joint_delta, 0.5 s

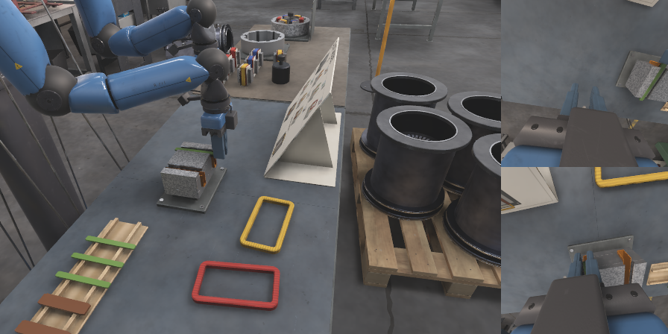R joints -24 12 86 0 -98 32, 472 -41 99, 0 0 -100, -13 -99 0, 11. L joints -11 -1 113 0 -113 4, 413 148 167, 0 0 -100, -13 -99 0, 25. Torso joints 800. Base. Camera 640 -744 583, -10 79 -60, 99 11 -3

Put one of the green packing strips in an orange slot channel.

R501499490500510500489 B500500500
